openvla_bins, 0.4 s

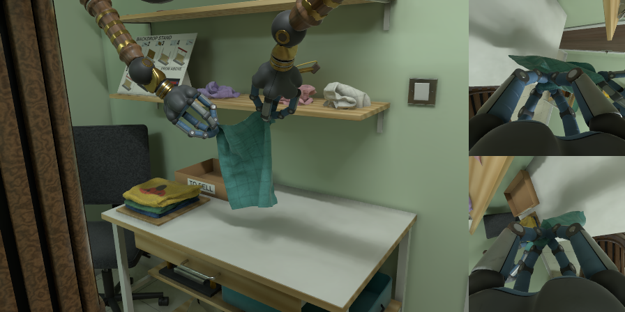R 102 -120 1143, -8 62 78, -40 70 -59, 3, tips 0 -13 174, 10 -2 172, 0 10 172, -10 0 173. L -64 -80 1249, 76 63 12, 57 -75 35, 2, tips 0 11 175, 9 1 174, 0 -10 175, -11 -2 175. Base. Camera 617, -4 -96 -28

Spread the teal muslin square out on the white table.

130 147 127 126 114 91 0 128 128 128 128 128 128 128 128 128 128 128 128 120 125 138 164 136 149 0 128 128 128 128 128 128 128 128 128 128 128 128 128 128 128
